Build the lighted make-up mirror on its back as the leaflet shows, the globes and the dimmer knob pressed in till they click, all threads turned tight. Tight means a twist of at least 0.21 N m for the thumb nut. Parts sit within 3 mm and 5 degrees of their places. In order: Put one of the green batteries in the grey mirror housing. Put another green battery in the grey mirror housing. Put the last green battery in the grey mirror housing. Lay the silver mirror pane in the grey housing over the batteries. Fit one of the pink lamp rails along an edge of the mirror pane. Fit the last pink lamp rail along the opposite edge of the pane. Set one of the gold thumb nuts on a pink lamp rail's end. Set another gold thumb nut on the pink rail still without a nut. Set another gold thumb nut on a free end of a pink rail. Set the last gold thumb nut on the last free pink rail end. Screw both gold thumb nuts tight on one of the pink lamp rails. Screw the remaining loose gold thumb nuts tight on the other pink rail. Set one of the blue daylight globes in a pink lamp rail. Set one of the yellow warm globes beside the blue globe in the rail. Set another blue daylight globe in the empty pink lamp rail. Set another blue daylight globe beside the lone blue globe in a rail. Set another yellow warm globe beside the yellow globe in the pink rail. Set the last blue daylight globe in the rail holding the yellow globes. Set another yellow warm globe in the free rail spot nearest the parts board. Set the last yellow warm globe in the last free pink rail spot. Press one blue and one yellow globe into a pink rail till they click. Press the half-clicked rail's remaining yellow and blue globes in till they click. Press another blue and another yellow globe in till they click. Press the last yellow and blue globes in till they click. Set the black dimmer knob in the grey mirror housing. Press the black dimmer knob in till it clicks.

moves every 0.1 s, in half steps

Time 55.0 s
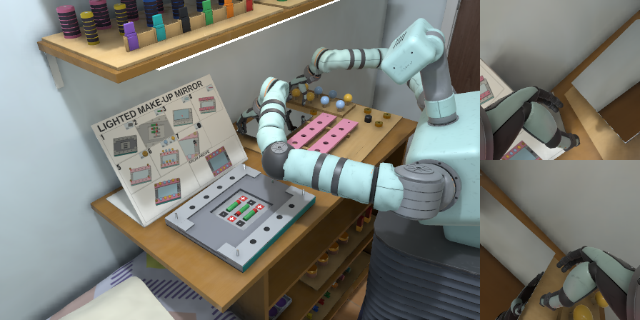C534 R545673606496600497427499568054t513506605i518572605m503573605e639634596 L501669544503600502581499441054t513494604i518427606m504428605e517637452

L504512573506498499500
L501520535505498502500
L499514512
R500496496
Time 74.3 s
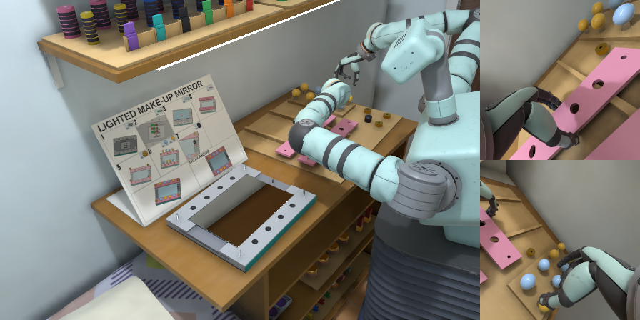C534 R590653602500600499416500555034t515506605i518573605m504532588e679595568 L549680558500600500578500437053t513493605i517427605m504427605e535635475

L501476497i500511499
L501460497
L488448484
L466440463
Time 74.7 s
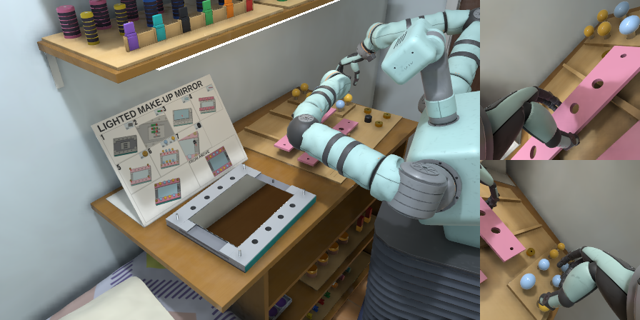C534 R590653602499600499416500555034t515506605i518573605m504532588e679595567 L547671556500600500578500437053t513493604i518428605m504427605e533631474

L445452442
L426476425
L417490416500502500500
L416494414
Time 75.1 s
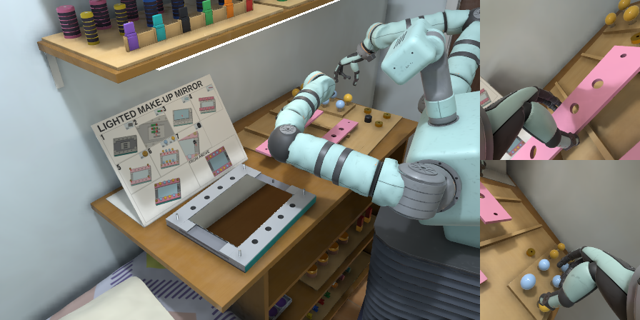C534 R590653602500600499416500555034t515506605i518573605m504532588e679595568 L531666540500600501577501436053t513493604i518428605m504427605e520629458

L417496416e452522410
L417496416
L416494414
L416494414
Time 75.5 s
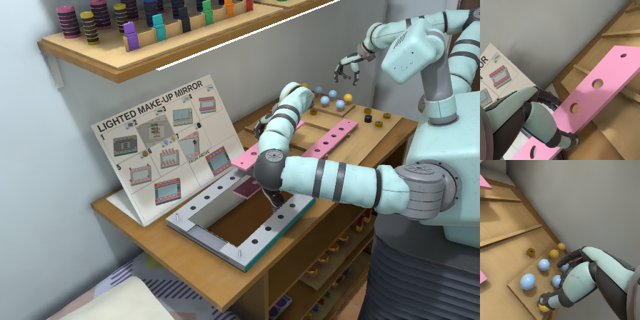C534 R590653602499600499416500555034t515506605i518573605m504532588e680595568 L514666524500600501577501436053t513493604i518428605m504427605e511632437

L417496416
L417496416
L418494418498502501500
L418494418
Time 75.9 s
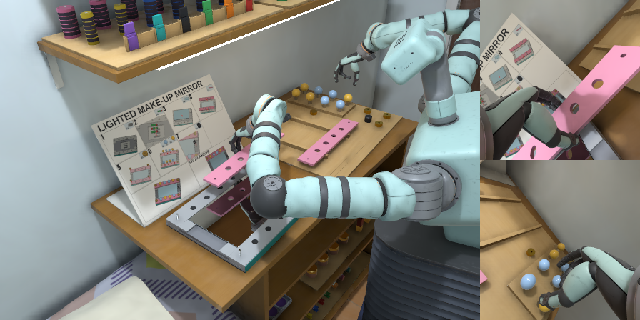C534 R590653602499600499416500555034t515506605i518573605m504532588e680595568 L493666503500600500577500436053t513493604i518428605m504427605e508635416

L417496416
L417496416
L422498422
L433506430500500500500
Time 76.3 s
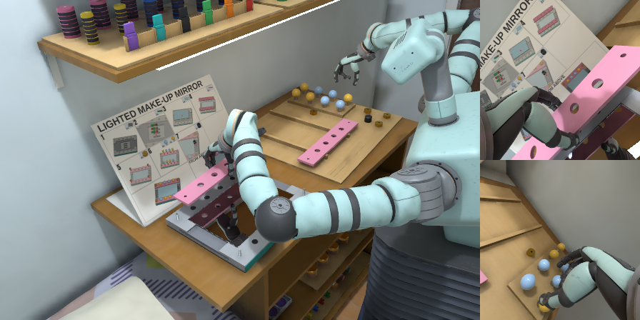C534 R590653602499600499416500555034t515506605i518573605m504532588e680595568 L475666486500600500576500436053t513493604i518428605m504427605e510636400

L455514453
L481522480
L497520495
hold
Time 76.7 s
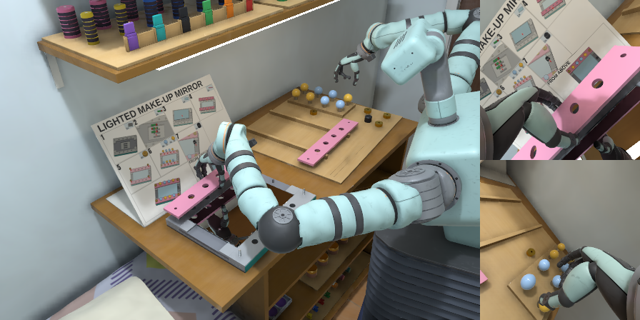C534 R590653602500600499416500555034t515506605i518573605m504532588e679595568 L470671481500600500576500436053t513493604i518428605m504427605e512639396

hold
hold
L502498499
L502498499
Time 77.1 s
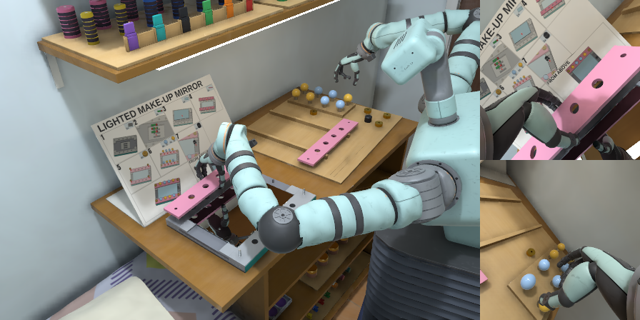C534 R590653602500600499416500555034t515506605i518573605m504532588e679595568 L470671481500600500576500436053t513493604i518428605m504427605e512639396

hold
hold
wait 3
L504496500
hold
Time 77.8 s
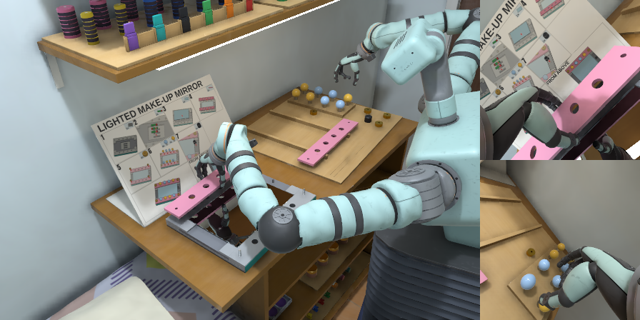C534 R590653602500600499416500555034t515506605i518573605m504532588e679595568 L471671481500600500576500436053t513493604i518428605m504427605e512639396

hold
L501496497
L501504497498500501500
L500510496496500502500
L501506497496500502500
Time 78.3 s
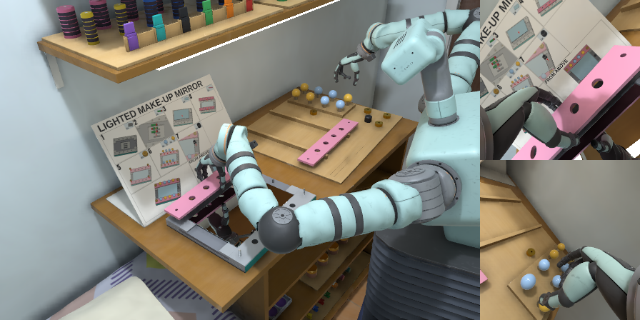C534 R590653602500600499416500555034t515506605i518573605m504532588e679595568 L471672481500600499576499436053t513493604i518428605m504427605e512640396

L502500499
hold
hold
hold
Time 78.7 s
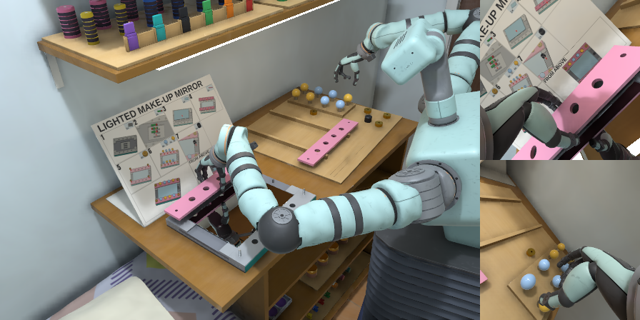C534 R590653602500600499416500555034t515506605i518573605m504532588e679595568 L471673481499600498576499436053t513493604i518428605m504427605e511640396

L501496497
hold
hold
hold
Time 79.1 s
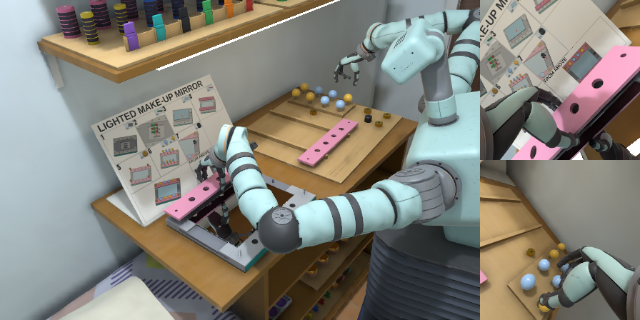C534 R590653602500600499416500555034t515506605i518573605m504532588e679595568 L471673481499600498576499436053t513493604i518428605m504427605e511640396

hold
L501500497501500502500
L501502497
L501502497
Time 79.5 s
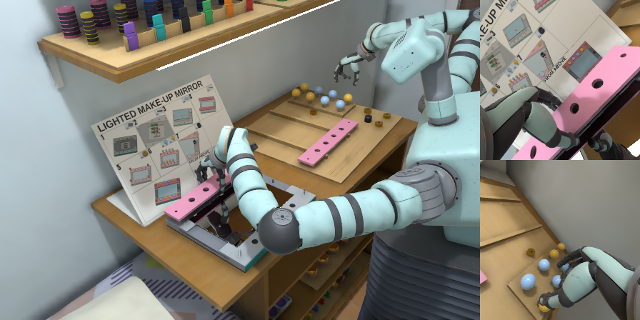C534 R590653602500600499416500555034t515506605i518573605m504532588e679595568 L470674481499600498576500436053t513493604i518428605m504427605e512640396

L503500496
L504500498
L503500501
L502512499
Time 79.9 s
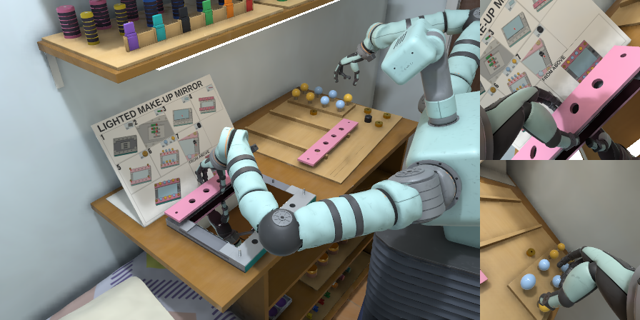C534 R590653602500600499416500555034t515506605i518573605m504532588e679595568 L471675481499600498576500436053t513493604i518428605m504427605e512641396

L501522497
L501516497
hold
hold
hold
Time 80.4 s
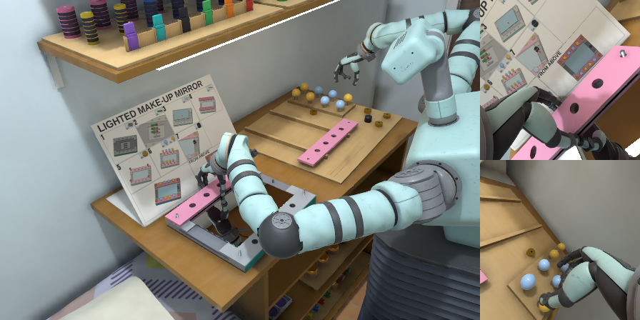C534 R590653602500600499416500555034t515506605i518573605m504532588e679595568 L470679481499600498576500436053t513493604i518428605m504427605e512643396

hold
L502498499t500491500i500505500m500503500
Lt500499500i500501500m500501500
Lt500501500i500499500m500499500
Lt500502500i500498500m500498500
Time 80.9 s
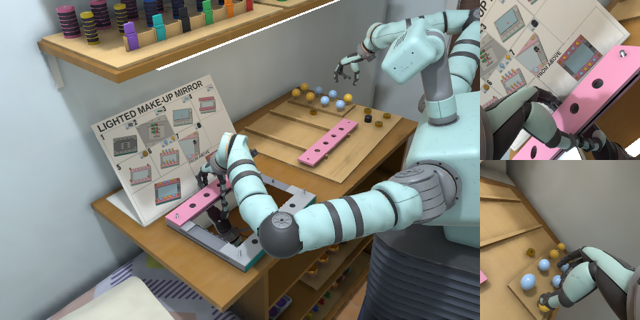C534 R590653602500600499416500555034t515506605i518573605m504532588e679595568 L470679481499600498576500436056t513495604i518426605m504426605e512643396

Lt500502500i500498500m500498500
Lt500503500i500497500m500497500
Lt500506500i500495500m500495500
Lt500506500i500497500m500497500
Lt500506500i500498500m500498500
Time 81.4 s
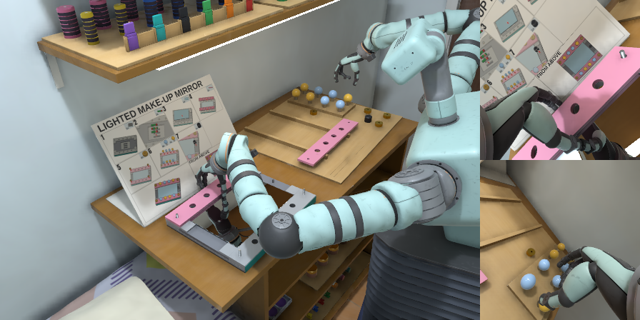C534 R590653602500600499416500555034t515506605i518573605m504532588e679595568 L470679481499600498576500436065t513500605i518422605m503422605e512643396

hold
L502486499t501500500
L502468499t500498500
L501456497
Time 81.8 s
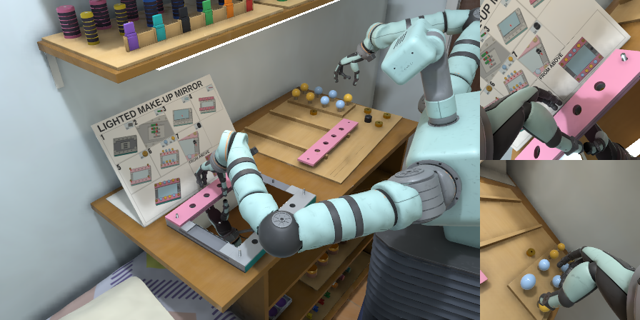C534 R590653602500600499416500555034t515506605i518573605m504532588e679595568 L470676481499600498576500436068t513502605i518421605m503421605e512641396

L501456497
L502466499t500499500
hold
L501494497
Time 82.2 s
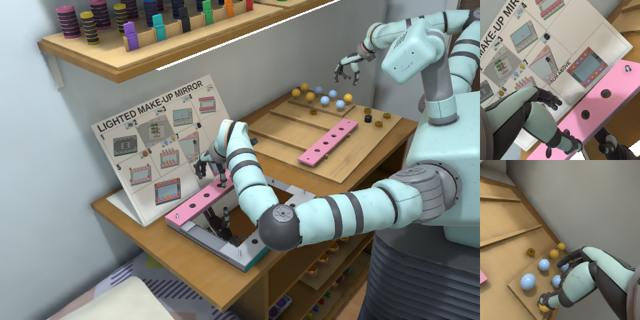C534 R590653602500600499416500555034t515506605i518573605m504532588e679595568 L471670481499600498576500436066t513500605i518421605m503421605e511638396

hold
hold
B499496499
B495486495
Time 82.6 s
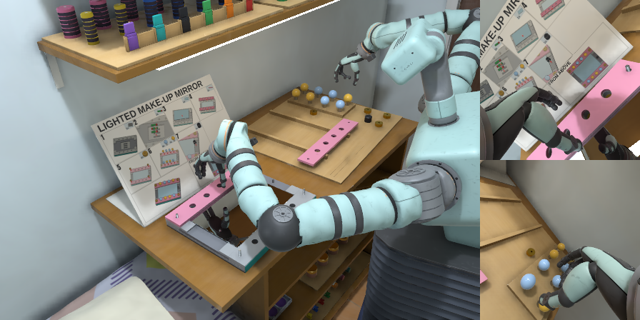C534 R590653602500600500417500555034t515506605i518573605m504532588e680595568 L471670481499600498576500435066t513500605i518421605m503421605e512638397

B490472489
B486459485
B483452482
L507494505 B483451482
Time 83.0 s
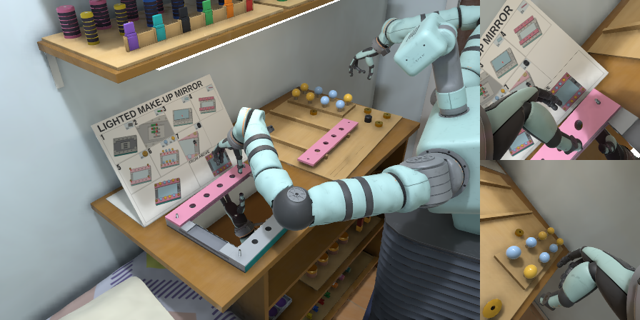C534 R610653616499600499419500559034t515506605i518573605m504532588e698595578 L485669501499600498573500432066t513500605i518421605m503421605e522638414

B485455483
B488464487
B492478492
hold
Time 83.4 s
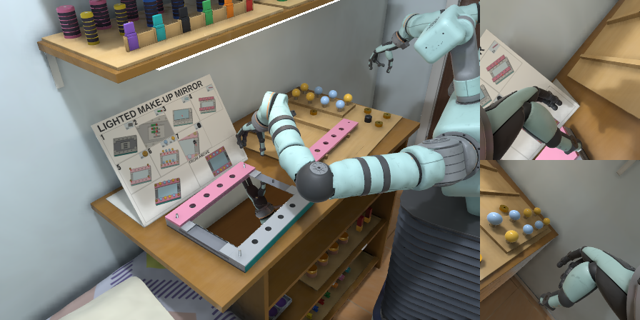C534 R630654630499600499421500562034t515506605i518573605m504532588e715595587 L501669519498600498571500429066t513500605i518421605m503421605e534638430

hold
hold
hold
hold
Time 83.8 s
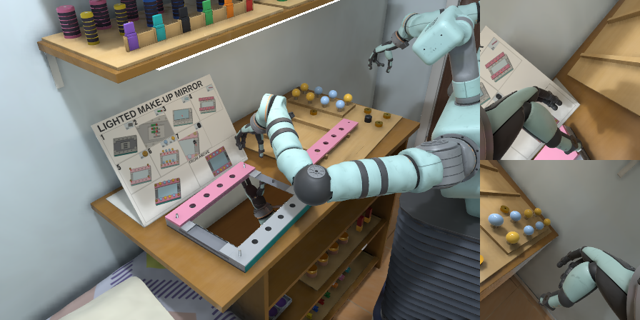C534 R628653628500600500421500562034t515506605i518573605m504532588e715595587 L499670517499600499571500429066t513500605i518421605m503421605e533638430

hold
hold
hold
hold
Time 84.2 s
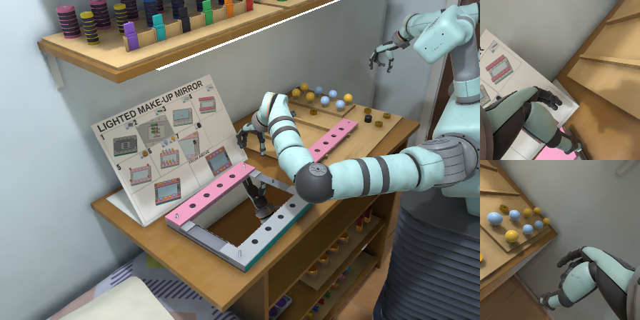C534 R629653629499600500421500562034t515506605i518573605m504532588e715595587 L500669518498600498571500429066t513500605i518421605m503421605e534638430

hold
L528496509t500502500i500499500m500498500
L556496520500498500500
L587494532500496500500i500499500m500499500
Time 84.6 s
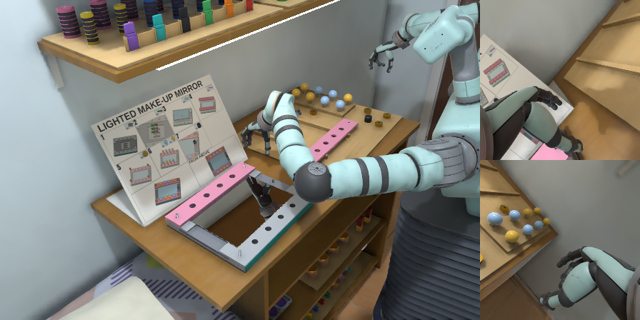C534 R629653629500600500421500562034t515506605i518573605m504532588e715595587 L506669520498600498571500430068t513501605i518421605m503420605e533638431

L612496543502494499500
L623494550502494499500
L626494551501494497500
L626494548501494497500
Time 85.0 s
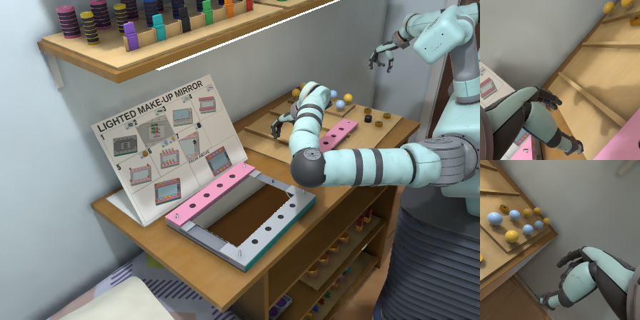C534 R629653629500600500421500562034t515506605i518573605m504532588e715595587 L532669531499600499574500433069t513502605i518420605m503420605e532635443

L626494548501494497500
L624494548501494497500
L614496544
L586502531502496499500
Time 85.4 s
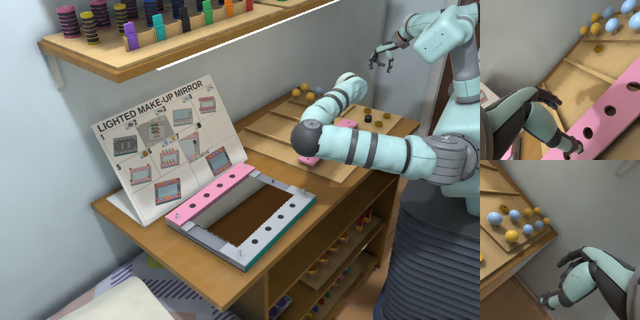C534 R629653629500600499421500562034t515506605i518573605m504532588e715595587 L559669542499600499577500436069t513502605i518420605m503420605e535627465

L551508516
L523506507
L507500500
hold
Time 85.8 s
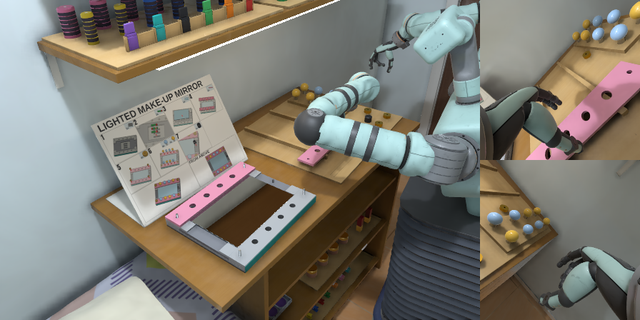C534 R629653629500600499421500562034t515506605i518573605m504532588e715595587 L566670545500600500578500437069t513502605i518420605m503420605e537626471

hold
hold
L501518497
L501538497
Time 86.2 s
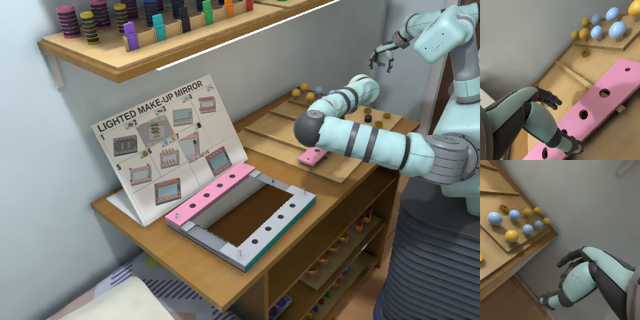C534 R629653629499600499421500562034t515506605i518573605m504532588e715595587 L566672545500600500578500437069t513502605i518420605m503420605e537627471

L500542496
L500534496
L502518496
hold
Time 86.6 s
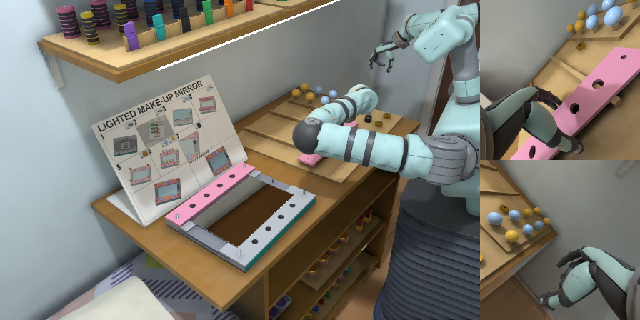C534 R629653629499600499421500562034t515506605i518573605m504532588e715595587 L566680544500600500578500437069t513502605i518420605m503420605e537632472

hold
hold
Lt500494500i500506500m500505500
Lt500489500i500511500m500511500
Lt500488500i500512500m500512500
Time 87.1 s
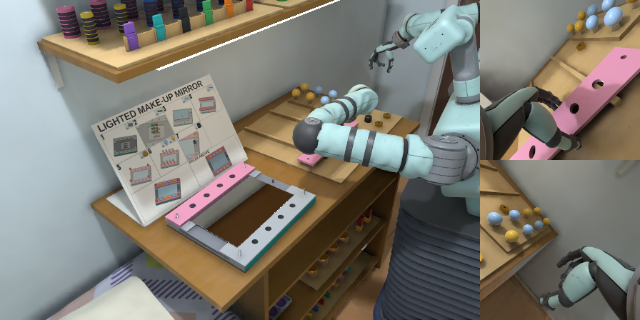C534 R629653629499600499421500562034t515506605i518573605m504532588e715595587 L566680544500600500578500437056t513496605i518427605m503427605e537632472

Lt500489500m500512500
Lt500498500i500501500m500500499
Lt500490500i500504500m500501499
Lt500483499i500508500m500503499
Lt501482499i500510500
Lt501482498i499512499m500506499
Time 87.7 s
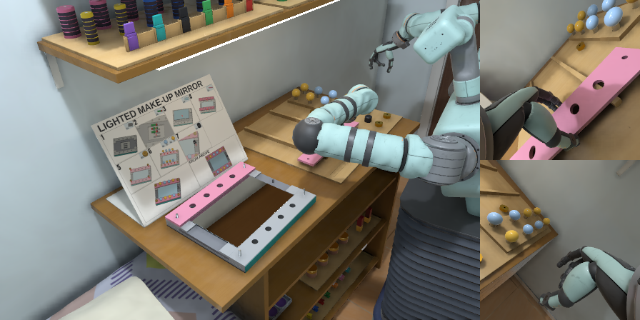C534 R629653629499600499421500562034t515506605i518573605m504532588e715595587 L566680544500600500578500437053t513494605i518428606m503427605e537632472

L501492497m500507499
L501478497
L501462497i500512499e502486499
L493450484499504498500
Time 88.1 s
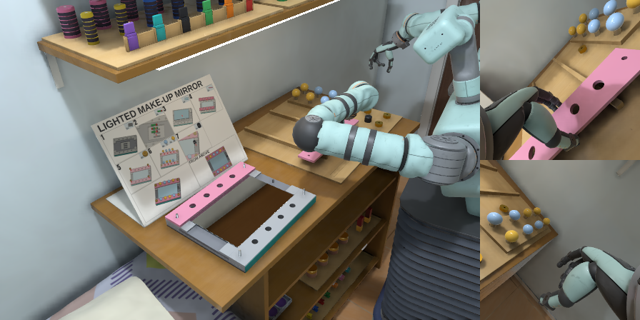C534 R629653629499600499421500562034t515506605i518573605m504532588e715595587 L566677545500600500578500437053t513494604i517429605m503428605e537630471

L477440458499510498500
L462450432500516500500
L449474410500522500500
L439492397500522500500
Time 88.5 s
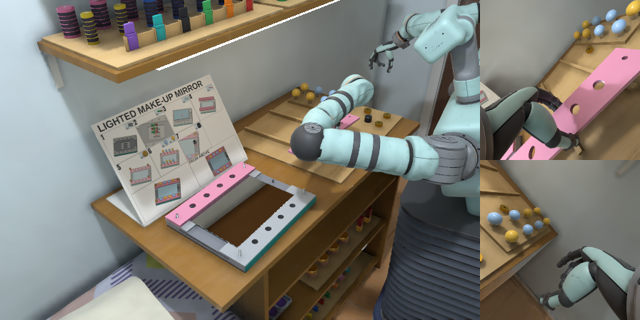C534 R629653629499600499421500562034t515506605i518573605m504532588e715595587 L558667531501600500570500428053t513494604i518429605m503428605e533628451

L435496394500518500500e505532351
L436496396498514501500e522518352
L437496398498512501500
L439496397498508501500
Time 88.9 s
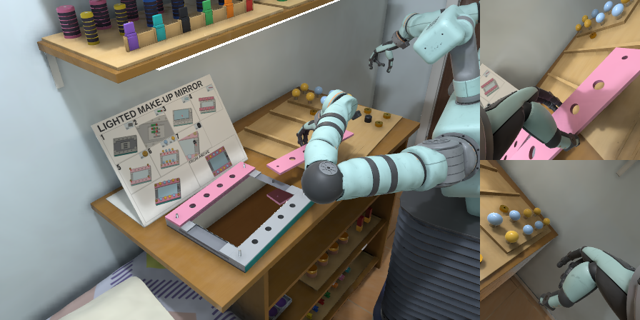C534 R629653629499600499421500562034t515506605i518573605m504532588e715595587 L544666508500600500561500420053t513494604i518429605m503428605e538631418

L438496395
L439496397
L440496396500496500500
L442494395500492500500
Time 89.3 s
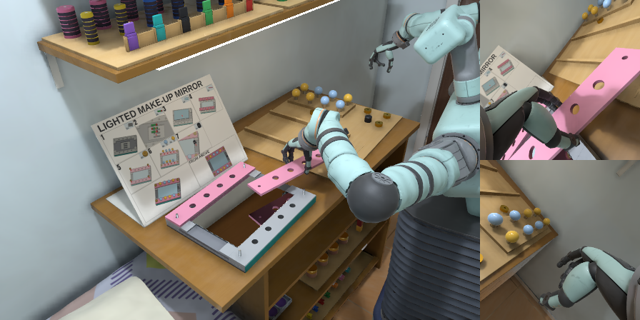C534 R629653629499600499421500562034t515506605i518573605m504532588e715595587 L531666488500600500560500420053t513494604i518429605m503428605e556618393

L444492394498490501500
L447494392498486501500e577446473
L452494391500482500500
L457498396500478500500
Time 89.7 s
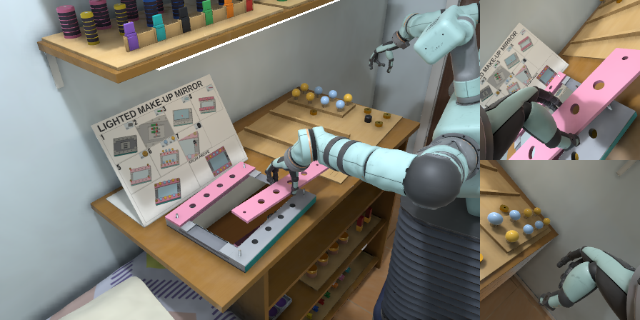C534 R629653629500600499421500562034t515506605i518573605m504532588e715596587 L518666462501600500569500427053t513494604i518429605m503428605e575605386

L463504403498478501500
L475512431498484501500
L490522467
L499522491
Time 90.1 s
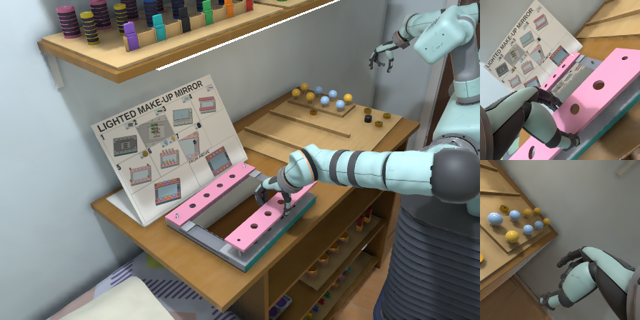C534 R629653628499600500421500562034t515506605i518573605m504532588e715596587 L511669447500600501577500436053t513494604i518429605m503428605e581602385

hold
L503498501
L502496499
hold
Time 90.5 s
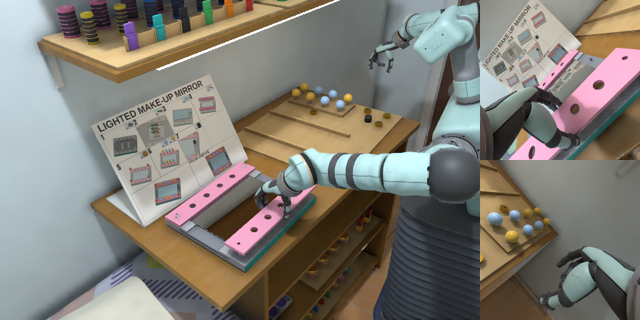C534 R629653629500600500421500562034t515506605i518573605m504532588e715596587 L511671447500600500577500436053t513494604i518429605m503428605e581602385

hold
hold
hold
L503496501
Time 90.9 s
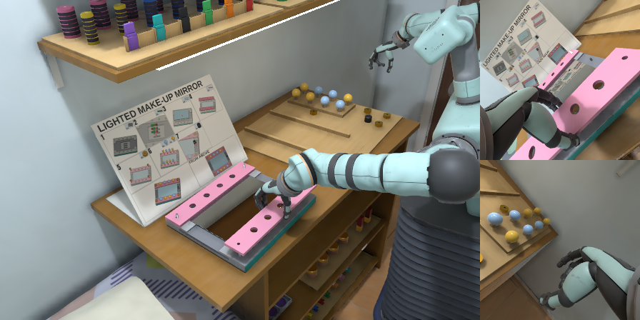C534 R629653629500600500421500562034t515506605i518573605m504532588e715596587 L511671447500600500577500436053t513494604i518429605m503428605e580602385

hold
hold
hold
L503504501
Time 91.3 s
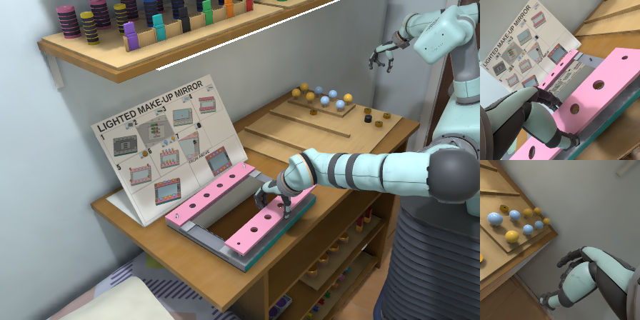C534 R629653629500600500421500562034t515506605i518573605m504532588e715596587 L511671447500600500577500436053t513494604i518429605m503428605e580602385

L503512501501498502500
L502508499
hold
L503498498
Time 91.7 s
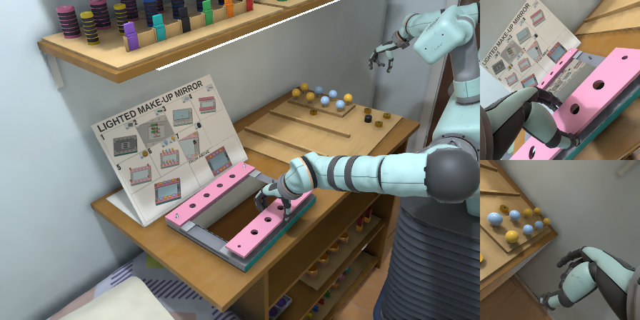C534 R629653629500600500421500562034t515506605i518573605m504532588e715596587 L511673447500600500577501436053t513494604i518429605m503428605e580602385

hold
L502496499
hold
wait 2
L502494499
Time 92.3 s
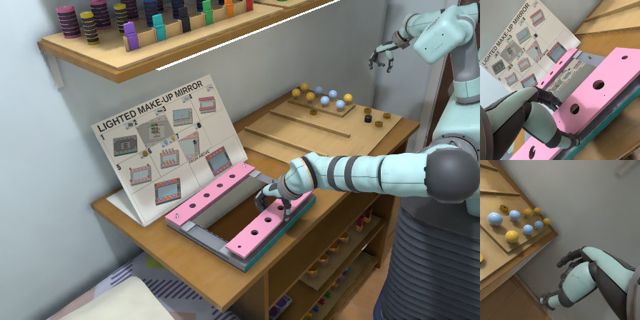C534 R629653629500600500421500562034t515506605i518573605m504532588e715596587 L512673447500600500577501436053t513494604i518429605m503428605e580602385

hold
hold
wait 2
L502496499500502500500
hold
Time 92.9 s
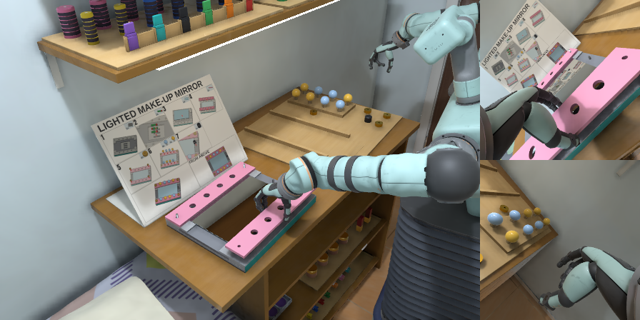C534 R629653629500600500421500562034t515506605i518573605m504532588e715596587 L511673447500600500577500436053t513494604i518429605m503428605e580602385

hold
L499498498
L499502498
L503502498
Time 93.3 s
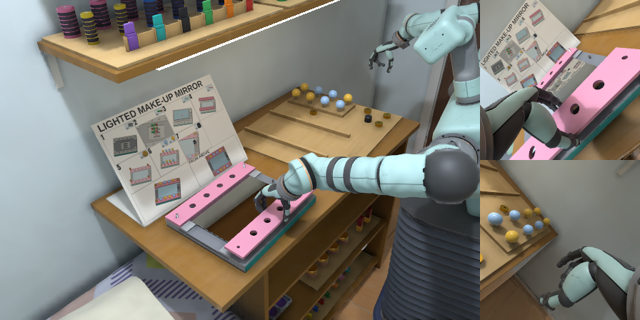C534 R629653629500600500421500562034t515506605i518573605m504532588e715596587 L511674447500600500577500436053t513494604i518429605m503428605e579602385

L503500498
L503498498
L503500501
L503512501
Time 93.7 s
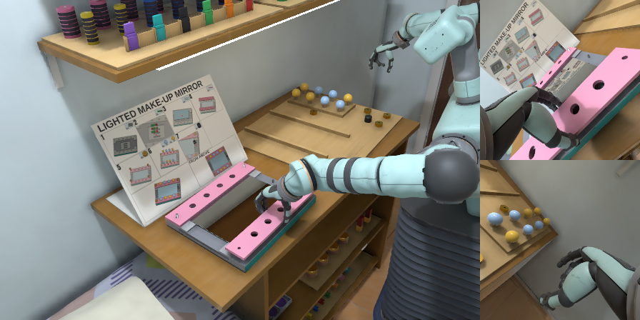C534 R629653629500600500421500562034t515506605i518573605m504532588e715596587 L511675447500600500577500436053t513494604i518429605m503428605e579602385

L502522499
L502516499
L502504499
hold
